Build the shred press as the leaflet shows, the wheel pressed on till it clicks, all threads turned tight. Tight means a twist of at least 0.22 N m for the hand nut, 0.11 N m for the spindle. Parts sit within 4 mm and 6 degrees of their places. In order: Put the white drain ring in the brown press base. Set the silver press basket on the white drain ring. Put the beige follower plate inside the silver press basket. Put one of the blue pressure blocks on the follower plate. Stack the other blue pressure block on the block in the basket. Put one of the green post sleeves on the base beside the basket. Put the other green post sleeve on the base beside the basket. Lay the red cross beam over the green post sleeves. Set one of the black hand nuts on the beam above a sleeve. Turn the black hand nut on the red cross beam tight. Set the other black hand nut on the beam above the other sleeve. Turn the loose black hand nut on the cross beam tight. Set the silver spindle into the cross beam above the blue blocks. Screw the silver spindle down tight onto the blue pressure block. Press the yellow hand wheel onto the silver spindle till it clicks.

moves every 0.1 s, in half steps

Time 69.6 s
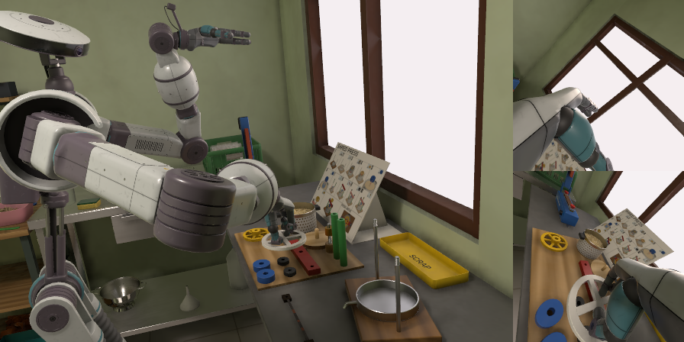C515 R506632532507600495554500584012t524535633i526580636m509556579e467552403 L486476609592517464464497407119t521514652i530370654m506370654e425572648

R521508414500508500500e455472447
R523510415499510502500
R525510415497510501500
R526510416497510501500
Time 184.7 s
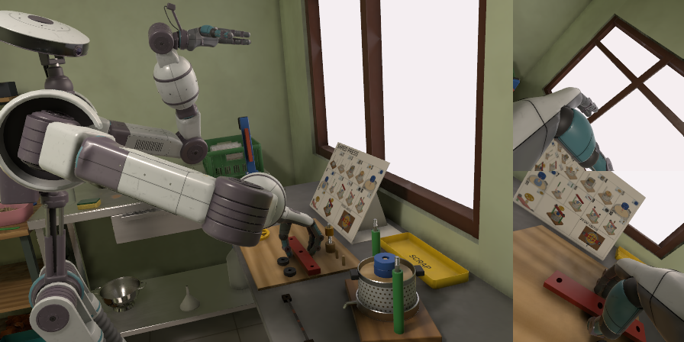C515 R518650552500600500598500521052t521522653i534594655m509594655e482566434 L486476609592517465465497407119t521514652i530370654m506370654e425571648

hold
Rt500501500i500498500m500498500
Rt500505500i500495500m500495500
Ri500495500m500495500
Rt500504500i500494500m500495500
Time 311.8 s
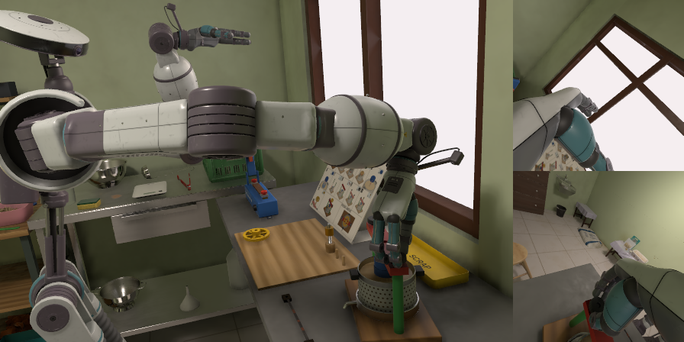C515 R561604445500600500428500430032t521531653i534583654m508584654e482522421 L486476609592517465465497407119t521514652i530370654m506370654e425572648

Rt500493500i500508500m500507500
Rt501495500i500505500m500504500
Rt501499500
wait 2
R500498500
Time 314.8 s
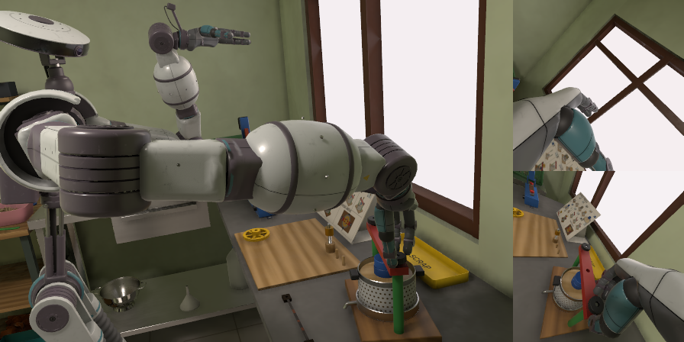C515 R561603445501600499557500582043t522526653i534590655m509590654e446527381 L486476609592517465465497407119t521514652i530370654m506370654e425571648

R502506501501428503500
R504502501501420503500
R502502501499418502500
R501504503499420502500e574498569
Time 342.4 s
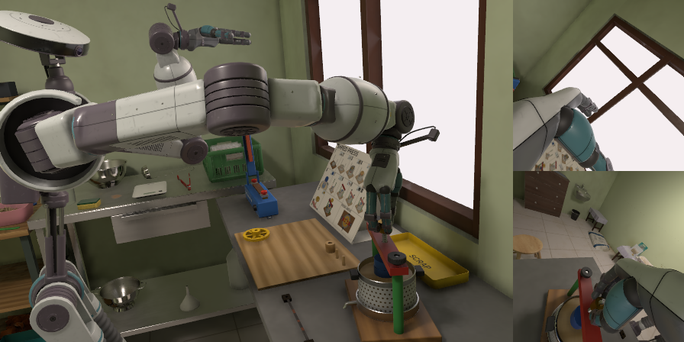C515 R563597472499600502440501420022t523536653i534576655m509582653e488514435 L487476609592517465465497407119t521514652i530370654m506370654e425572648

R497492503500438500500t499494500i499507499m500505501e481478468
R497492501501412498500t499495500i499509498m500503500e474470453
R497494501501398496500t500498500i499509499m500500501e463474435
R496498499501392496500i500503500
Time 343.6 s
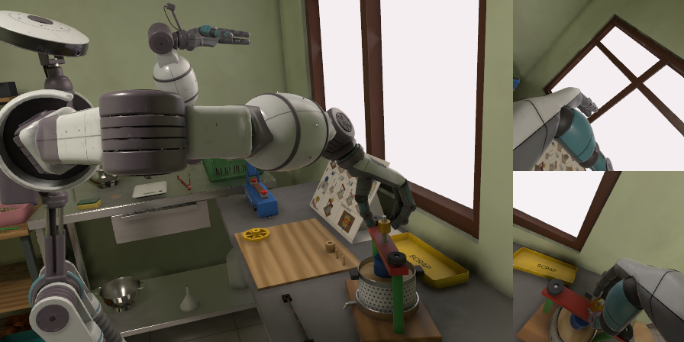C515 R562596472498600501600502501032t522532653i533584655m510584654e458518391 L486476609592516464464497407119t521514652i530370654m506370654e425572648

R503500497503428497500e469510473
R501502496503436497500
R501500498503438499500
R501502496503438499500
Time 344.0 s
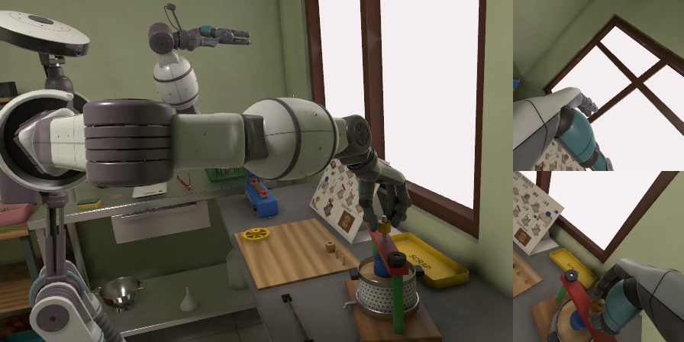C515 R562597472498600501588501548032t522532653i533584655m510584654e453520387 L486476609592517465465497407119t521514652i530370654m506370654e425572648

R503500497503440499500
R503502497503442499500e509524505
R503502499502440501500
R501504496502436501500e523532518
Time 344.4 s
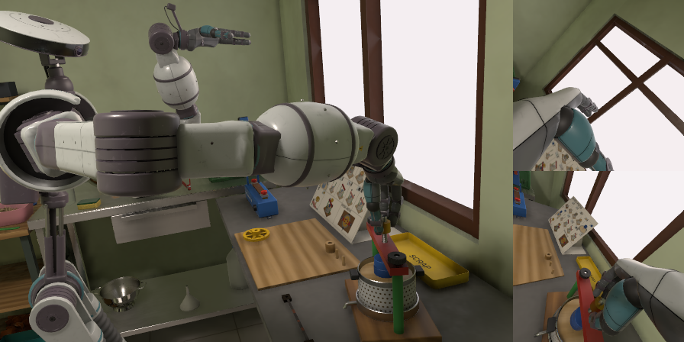C515 R562597471498600501563500578032t522532653i533584655m510584654e455524389 L486476609592517465465497407119t521514652i530370654m506370654e425572648

R503498499503432499500
R500506500501428498500
R501504503500426500500
R501502503500432500500
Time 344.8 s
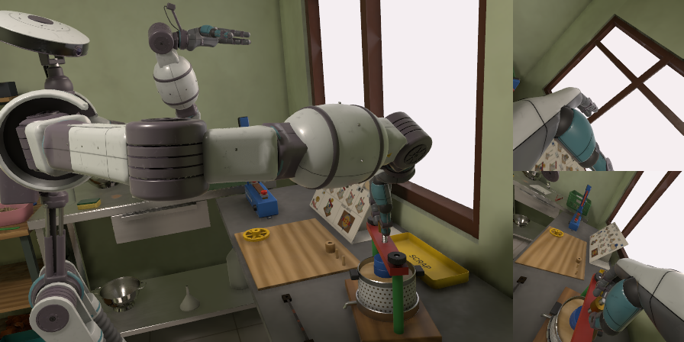C515 R562597471499600502509498600032t522532653i533584655m510584654e463529396 L486476609592517465465497407119t521514652i530370654m506370654e425571648

R502502501500458500500
R502500501499484502500
hold
R498498499
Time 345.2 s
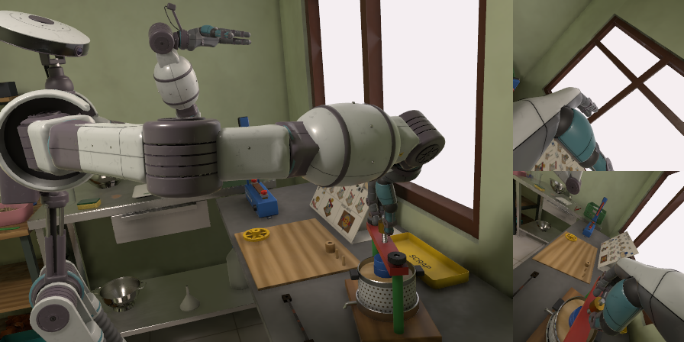C515 R562597471499600502496498600032t522532653i533584655m510584654e468530401 L486476609592517465465497407119t521514652i530370654m506370654e425571648

hold
hold
R502502501
R500502500
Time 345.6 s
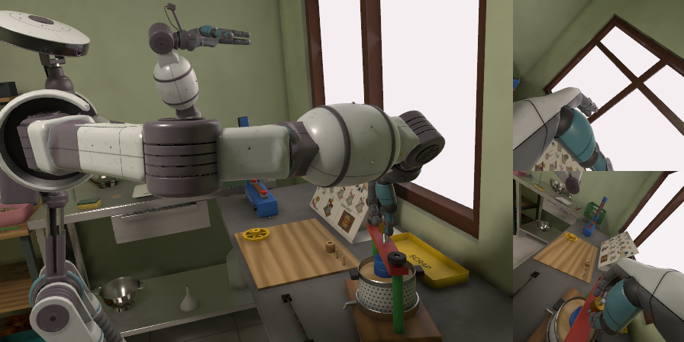C515 R563598471498600502496498600032t522532653i533584655m510584654e468530401 L486476609592517465465497407119t521514652i530370654m506370654e425572648

hold
hold
R500500500
Rt500499500
Rt500502500i500496500m500497500
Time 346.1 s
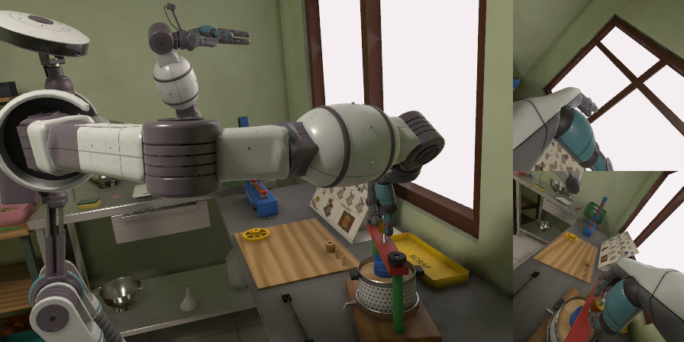C515 R562598471498600502496498600032t522531653i533584655m510584654e468530401 L486476609592517465465497407119t521514652i530370654m506370654e425572648

R500498500t500504500i500495500m500496500
Ri500495500m500496500
Rt500503500i500495500m500496500
Rt499503500i500495500m500496500
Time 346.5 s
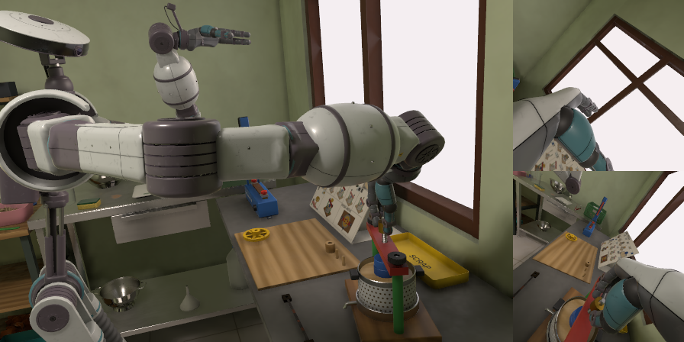C515 R562597471498600502496498600024t522535653i533579655m509580654e468530400 L486476609592517465465497407119t521514652i530370654m506370654e425572648

Ri500495500m500496500
Rt500499500i500499500m499500500
Rt501507499i500497499m499498499
Rt501514496i499494497m499495497
Rt501514496
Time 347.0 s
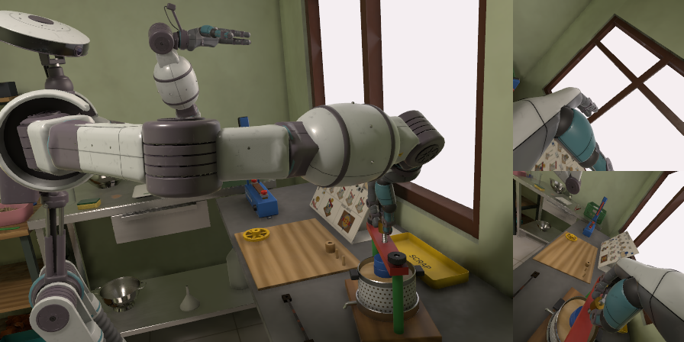C515 R562598471498600502496498600020t522537653i534577655m509578654e468530400 L486476609592517465465497407119t521514652i530370654m506370654e425572648

Rt501510497m500496498
Rt501510498i499493499m500494499
hold
R500500500t501511497i499492498
R500500500500520500500t501512497e486490485
R500500500499552502500t501513497
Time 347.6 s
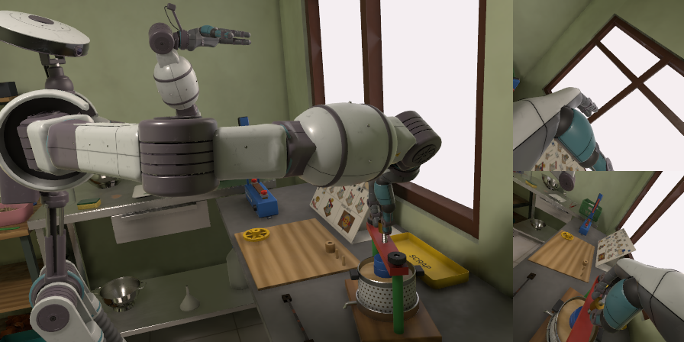C515 R562598472498600502507498600019t522537653i534576655m509577654e467529399 L487476609592517465464497407119t521514652i530370654m506370654e425572648

R499498497500568500500t501514496m500495498
R499498497500570500500t502515496m500494498
R500498500500568500500t502516495i498491497m500493497
R500498500500568500500e464488469
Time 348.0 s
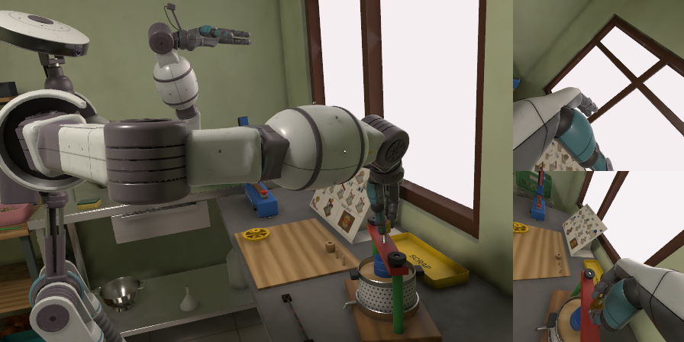C515 R562598471498600502556500583018t522537653i534576655m509577654e457528390 L486476609592517465464497407119t521514652i530370654m506370654e425572648

R498498499500564500500
R498498499500560500500
R498498499500560500500
R498498499500562500500
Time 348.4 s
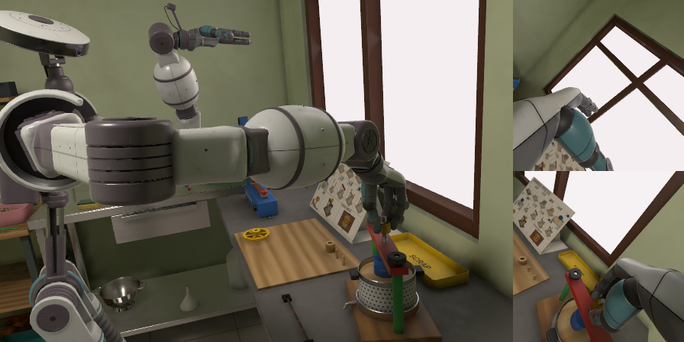C515 R562598472498600502584501554018t521537653i534576655m509577654e453526386 L486476609592517465465497407119t521514652i530370654m506370654e425572648

R497498501499564502500
R499496502497564501500
R499496502497568501500
R499496502497576501500
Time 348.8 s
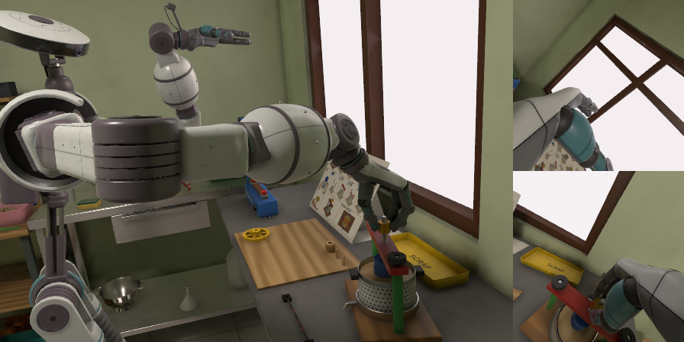C515 R562598472498600503600502509018t521538653i534576655m509577654e454526388 L487476609592517465465497407119t521514652i530370654m506370654e425571648

R499498502497582501500e542488538
R499498502497592503500
R499498502497602503500e570482573
R499498502496608505500
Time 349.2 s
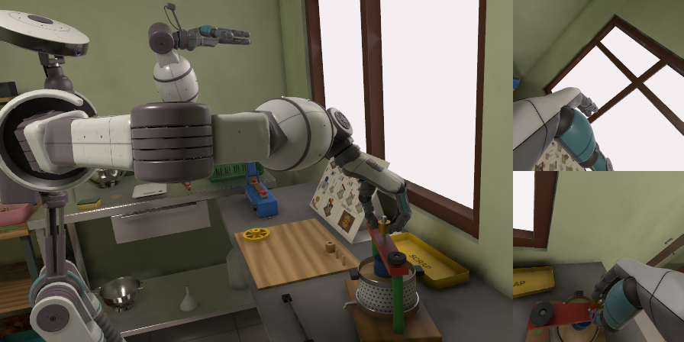C515 R562598472499600504577503436018t522537653i534576654m509577654e465523398 L486476609592517465465497406119t521514652i530370654m506370654e425571648

R501498503496610505500
R499498502496610505500e573496597
R499498502496610505500
R499498502497610508500e559500594
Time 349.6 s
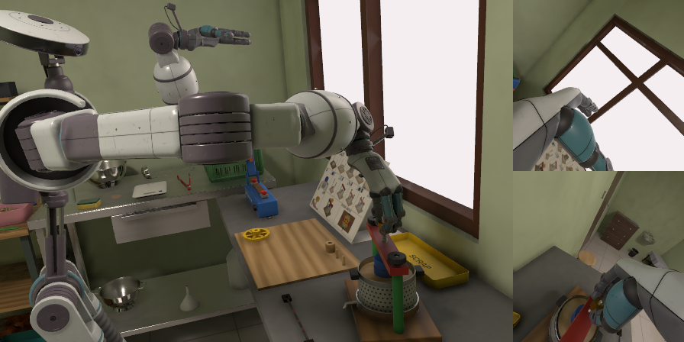C515 R562598472500600503506503400018t521537653i534576654m509577654e479523416 L486476609592517465465497406119t521514652i530370654m506370654e425571648

R499500504497608508500e551476593
R499502504498598506500e540454588
R499502502499584504500e529460571
R499500502501554504500
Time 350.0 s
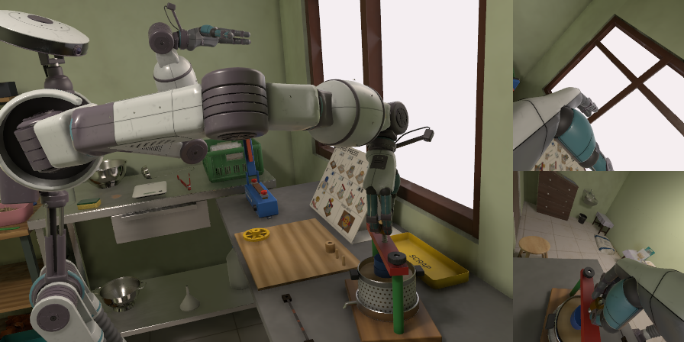C515 R563598472500600502442501418018t522537653i534576654m509577654e487516433 L486476609592517465465497406119t521514652i530370654m506370654e425571648

hold
Re504494508
hold
R499500502500500500500
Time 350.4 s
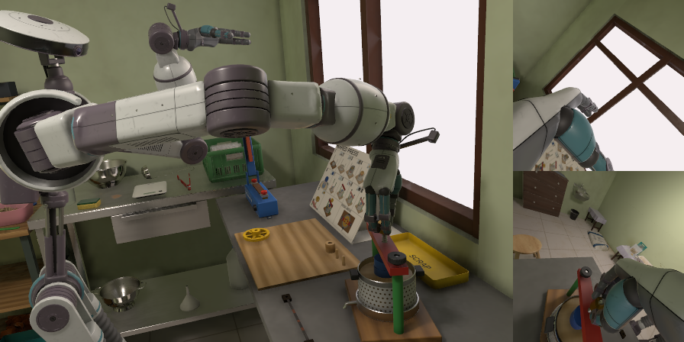C515 R563598472499600502439501421018t522537653i534576654m509577654e488515436 L486476609592517465465497407119t521514652i530370654m506370654e425572648

hold
Rt502514496i499493498m500494498
R499500502t501506499i499497499m500498499
Rt500499500i499500500m500501500
Ri500501500
R499500502t500499500
Ri500501500m500501500
Rt500498500i500502500m500502500
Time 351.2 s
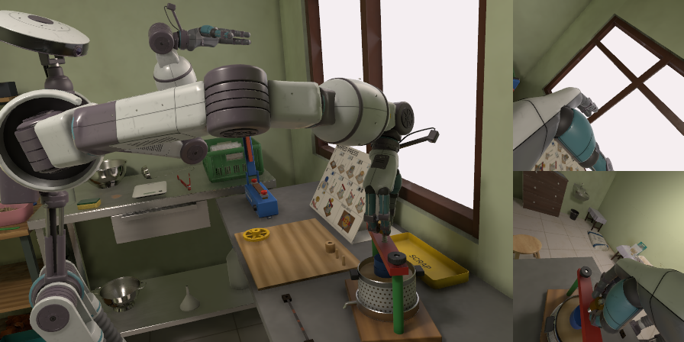C515 R563598472499600502439501421022t522535653i534578655m509579654e488515436 L486476609592517465465497407119t521514652i530370654m506370654e425572648

Rt500496500i499504500m500505500
hold
Rt500499500m500502500
Ri500503500m500501500
Rm500501500
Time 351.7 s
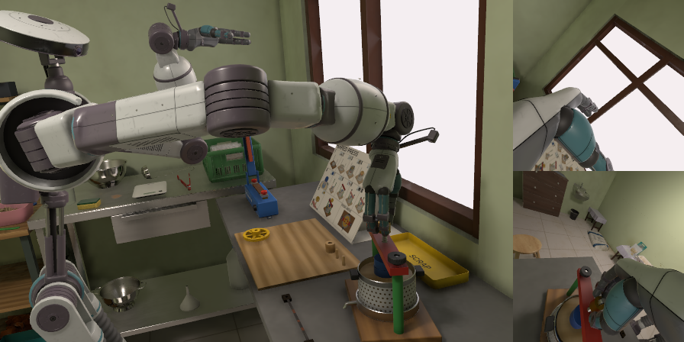C515 R562598472499600502439501421030t522532653i533583655m509583654e488515436 L486476609592517465465497407119t521514652i530370654m506370654e425572648

Rt500499500
R500498500t500499500
R500496500500498500500
R500494500500474500500
R500494500500444500500
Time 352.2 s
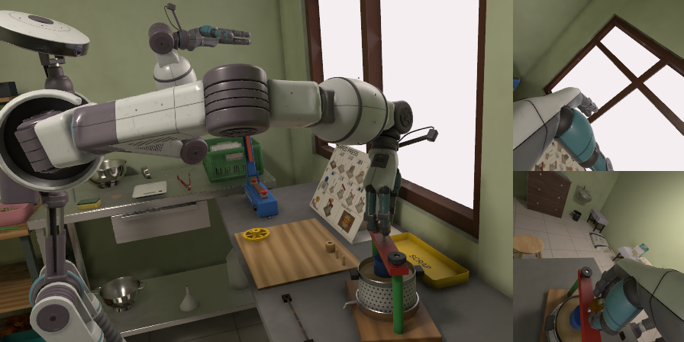C515 R563597472498600502445501416032t522532653i533584655m509584654e488515434 L486476609592517465465497407119t521514652i530370654m506370654e425572648

R500494500501418498500e476476454
R498496499501400496500
R496498499501392496500e455480421
R496498499501390496500
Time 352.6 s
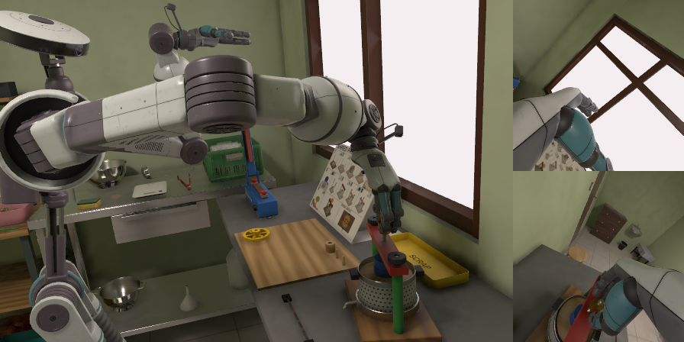C515 R562597472498600502512502401032t522532653i533584655m509584654e481510422 L486476609592516464464497407119t521514652i530370654m506370654e425572648

R498500499501390496500
R499504497501392496500e432532397
R499500497503392497500
R499500497503392497500
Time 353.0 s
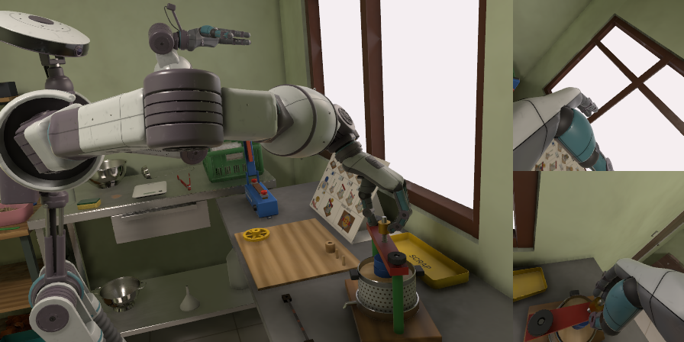C515 R562597472497600501574502433032t522532653i533584655m509584654e468515402 L486476609592517464464497407119t521514652i530370654m506370654e425572648

R501496498504398495500e427526422
R499500497506408496500
R499500497505418497500
R499506496503428499500
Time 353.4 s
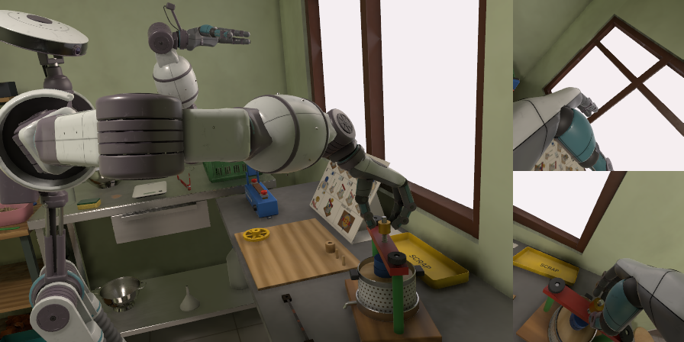C515 R562596472498600501600502499032t522532653i533584655m509584654e456520389 L486476609592516464464497407119t521514652i530370654m506370654e425572648

R503502497504434499500
R505502497504438499500e489502490
R503502497504440499500
R503500499503440499500
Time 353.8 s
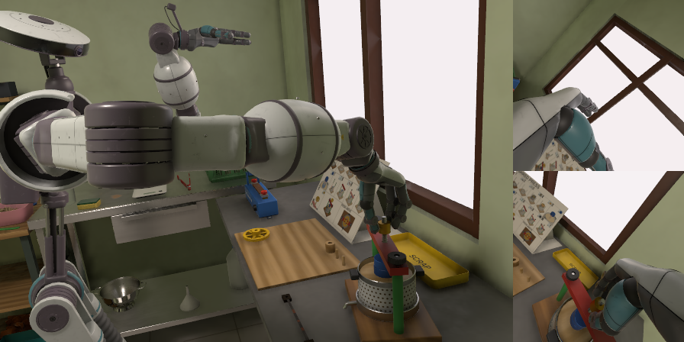C515 R562598471498600501586501552032t522532653i533584655m509584654e453521387 L487476609592517465465497407119t521514652i530370654m506370654e425572648

R503498499503442499500
R501504498503442499500e515524511
R503504499502438501500
R503504499502432501500
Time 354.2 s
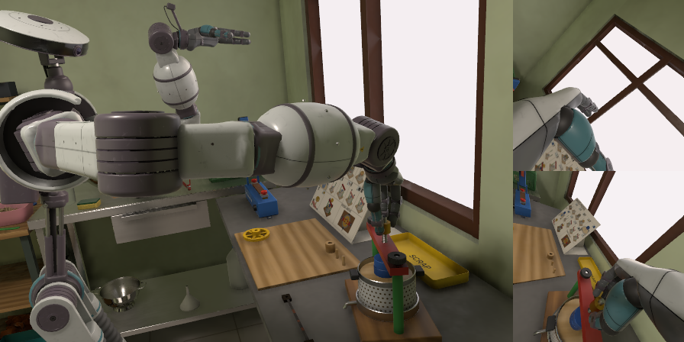C515 R562597471499600501555500584032t522532653i533584655m509584654e456525389 L486476609592516465465497407119t521514652i530370654m506370654e425571648

R502504501502428501500
R502504501502428501500
R501502503502428501500
R501502503500452500500
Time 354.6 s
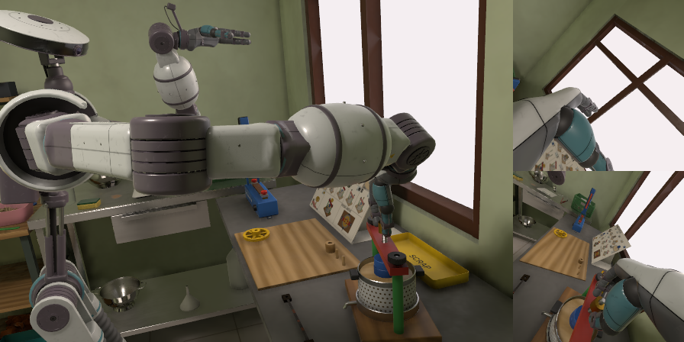C515 R562598471499600502510498599032t522532653i533584655m509584654e466528398 L486476609592517465465497407119t521514652i530370654m506370654e425571648

R501502503499482502500
hold
hold
hold
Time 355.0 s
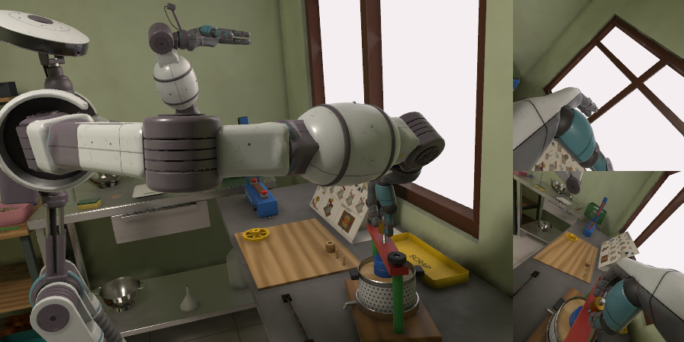C515 R562598471499600503496497600032t522532653i533584655m509584654e468528401 L486476609592517465465497407119t521514652i530370654m506370654e425571648

hold
Rt500502500i500497500m500497500
R500498500t500504500i500495500m500496500
Ri500495500m500496500
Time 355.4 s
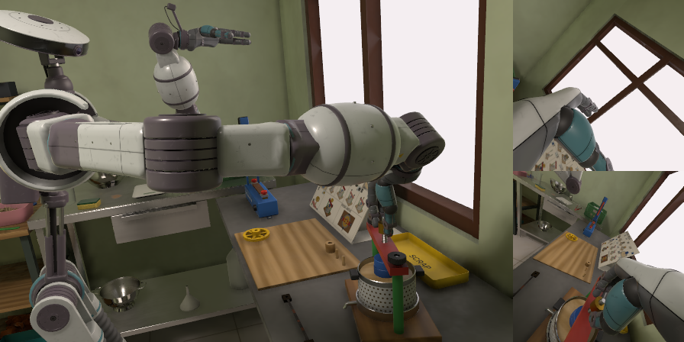C515 R562598472498600502496498600028t522533653i533582655m509582654e468528401 L486476609592517465465497407119t521514652i530370654m506370654e425572648

Rt500503500i500495500m500496500
Rt500503500i500495500m500496500
Rt500503500i500494500m500495500
Rt500501500i500498500m500499500
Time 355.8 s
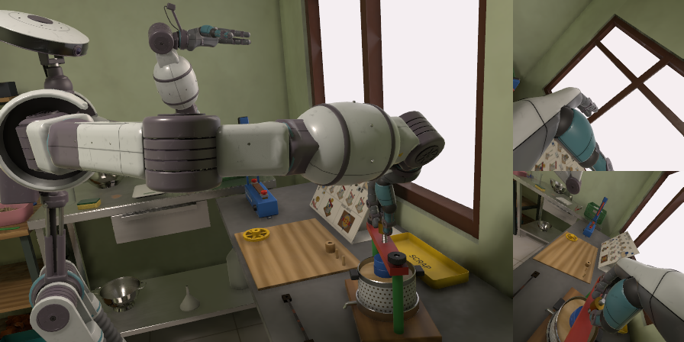C515 R562598471498600502496498600022t522536653i534577655m509578655e468528401 L486476609592517465465497407119t521514652i530370654m506370654e425572648

Rt500508498i499496498m499497498
Rt501515496i499494497m499494497
hold
Rt501511497
R500500500
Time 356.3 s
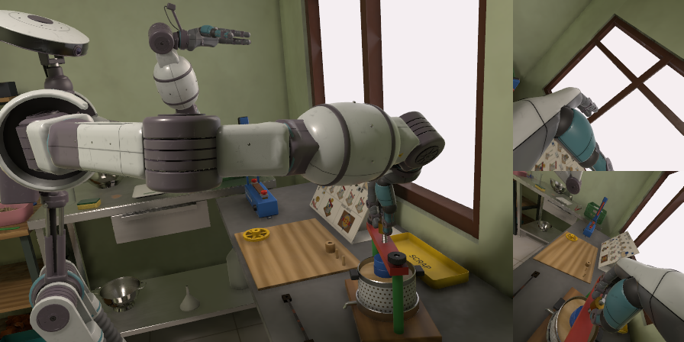C515 R562598471498600502496498600019t522537653i534576654m509577654e468528401 L486476609592517465465497407119t521514652i530370654m506370654e425572648

hold
hold
R500500500500514500500
R500498500500544500500
R499498497499566502500e455488453
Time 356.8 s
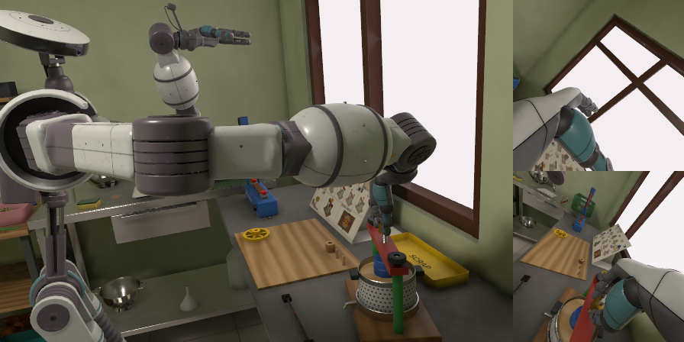C515 R562598471498600502511498599019t522537653i534576654m509577654e465528397 L487476609592517465464497407119t521514652i530370654m506370654e425572648

R499498497500570500500t501512497i499493498
R498498499500568500500t501513497m500494498
R498498499500566500500t502515496i498491498m500493498
R500498500500564500500t502516496
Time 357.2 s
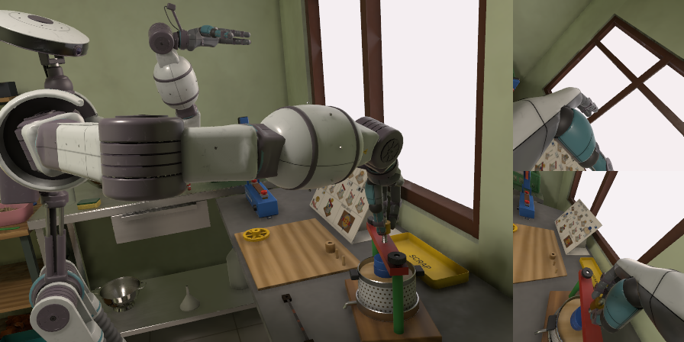C515 R562598471498600502563500578018t521538653i534576655m509577654e456526389 L486476609592516465464497407119t521514652i530370654m506370654e425572648

R500498500500562500500m500492497
R498498499500560500500e482490485
R498498499500560500500
R500498500500562500500
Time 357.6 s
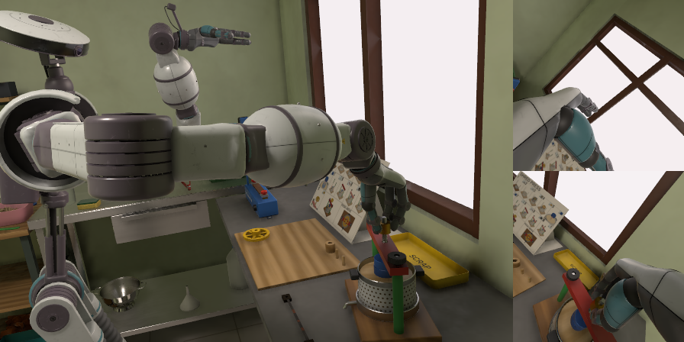C515 R562598472498600503591501543018t521538653i534576655m509577654e453524386 L487476609592517465465497407119t521514652i530370654m506370654e425572648

R500498500497562501500
R500498500497564501500
R499498502497572501500
R499498502497580501500
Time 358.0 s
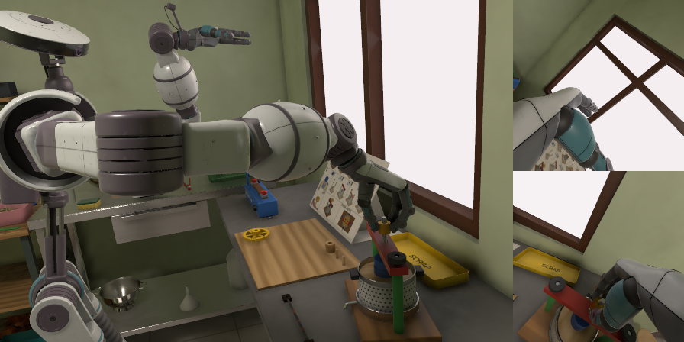C515 R562598472498600503600502493018t521538653i534576655m509577654e456524389 L486476609592517465465497407119t521514652i530370654m506370654e425571648

R499498502497588501500
R499498502499598504500e565480564
R499498502498606506500
R499498502496610505500
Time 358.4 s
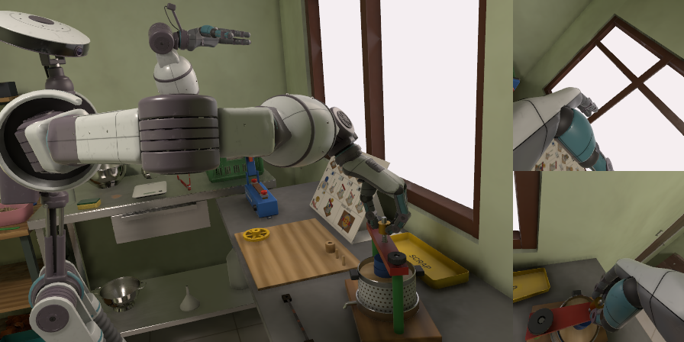C515 R562598472499600504569504427018t521538653i534576655m509577654e468521401 L486476609592517465465497406119t521514652i530370654m506370654e425572648

R499498502496610505500e575490597
R499500502496610505500
R499500502496610507500e560504596
R499500502497610508500e553496592
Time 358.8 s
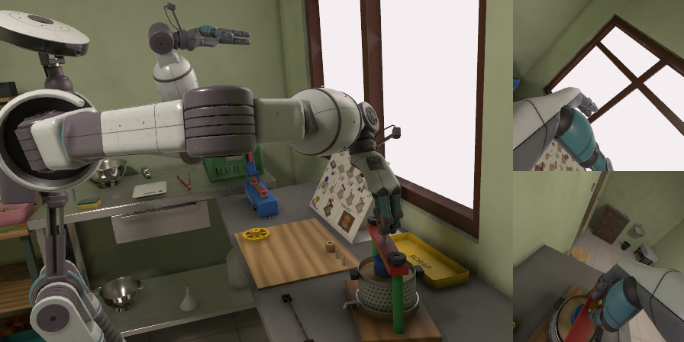C515 R562598472500600503504503400018t521537653i534576655m509577654e481521420 L486476609592517465465497406119t521514652i530370654m506370654e425571648

R499502502498604506500e544472589
R499502502498590506500e533466577
R499502502499566504500e523472556
R499502502501532504500
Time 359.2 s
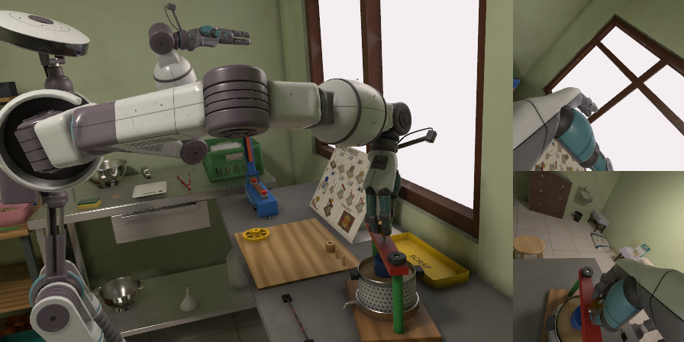C515 R563598472500600502442501419018t521537653i534576655m509577654e488515435 L486476609592517465465497406119t521514652i530370654m506370654e425572648

R499502502501508503500
hold
hold
Rt501509498i499495499m500496499
R499500502t500501500i500499500m500499500
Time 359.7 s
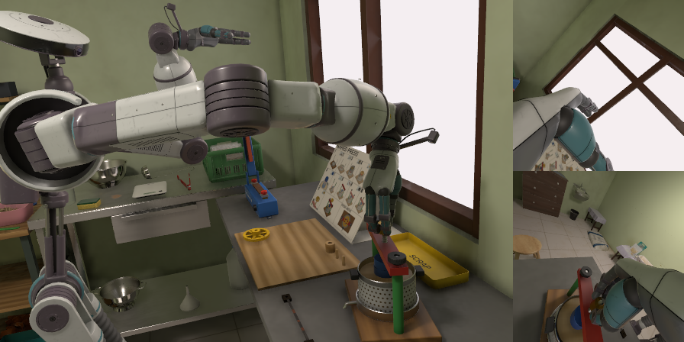C515 R563598472499600502439501421019t522537653i534576655m509577654e488515436 L486476609592517465465497407119t521514652i530370654m506370654e425572648

Rt500499500i500501500m500501500
hold
Rt500499500i500501500m500501500
Ri500501500m500501500
Rt500496500i499504500m500505500
Rt500495500i499508499m500507500
Rt500497500i499508499m500505500
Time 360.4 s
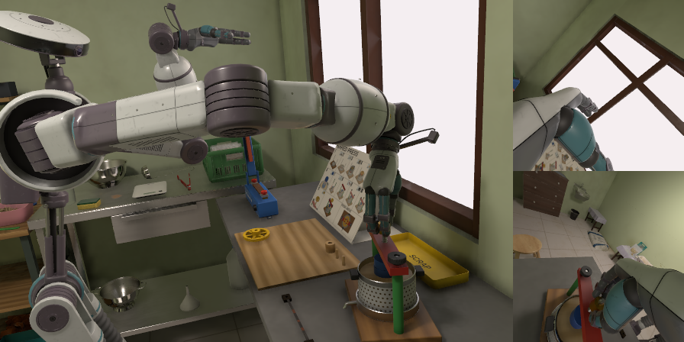C515 R562598472499600502439501421029t521532653i533582655m509583654e488515436 L486476609592517465465497407119t521514652i530370654m506370654e425572648

Ri500503500m500502500
hold
Ri501498500
hold
R500498500i500499500
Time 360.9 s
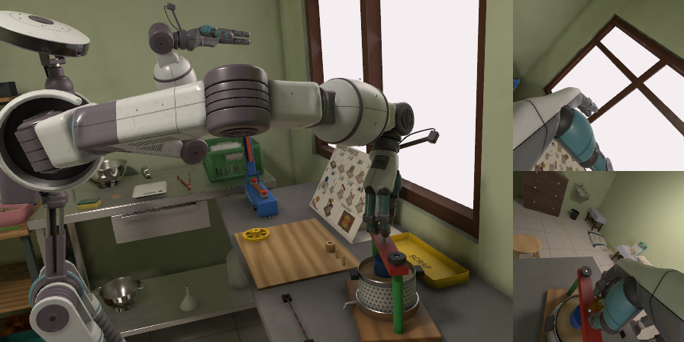C515 R562598472499600502439501421032t521531653i534584654m509585654e488515436 L486476609592517465465497407119t521514652i530370654m506370654e425571648

R500494500500486500500
R500494500500456500500
R498496499501428498500e479474461
R498496499501406496500
